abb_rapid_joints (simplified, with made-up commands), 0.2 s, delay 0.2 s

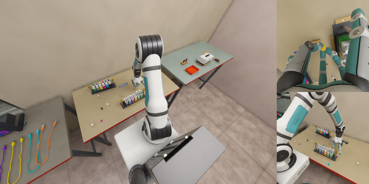R joints 20 36 108 -1 35 -131, 538 -178 94, 0 -1 -100, -36 93 -1, 10, tips 0 -13 147, 98 -32 141, 8 11 147, -7 10 147, -97 -31 141. Torso joints 785. Base. Camera 4 147 861, 49 -31 -82, -53 -85 0
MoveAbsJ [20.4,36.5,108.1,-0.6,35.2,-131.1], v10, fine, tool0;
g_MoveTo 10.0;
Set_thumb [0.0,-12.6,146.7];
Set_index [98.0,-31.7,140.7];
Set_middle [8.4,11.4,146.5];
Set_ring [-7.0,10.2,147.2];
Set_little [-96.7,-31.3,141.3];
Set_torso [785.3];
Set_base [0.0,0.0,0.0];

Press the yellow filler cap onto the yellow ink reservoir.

MoveAbsJ [18.4,22.4,117.1,-0.1,40.3,-127.7], v300, fine, tool0;
g_MoveTo 0.0;
Set_thumb [0.0,4.9,136.2];
Set_index [93.7,-30.2,142.9];
Set_middle [-0.8,-0.8,137.2];
Set_ring [2.4,-3.9,137.7];
Set_little [-88.7,-29.3,144.9];
Set_base [0.0,0.1,0.0];
